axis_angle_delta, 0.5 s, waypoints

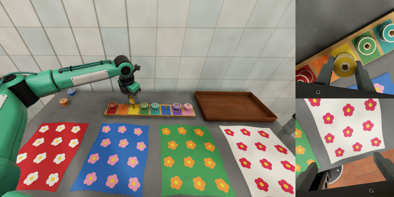R 426 -390 211, 0 0 -100, 0 -100 0, 110. L 636 200 92, 17 -8 -98, -49 -87 -2, 40. Base. Head 11 39. Camera 138 16 522, 76 15 -63, 20 -98 0

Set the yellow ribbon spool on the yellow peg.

right position: 0.0 0.0 0.0; rotation: -0.79 -0.60 0.10 0.1
left position: -0.1 0.0 -1.4; gripper: 3.5
base: 0.0 0.0 0.0
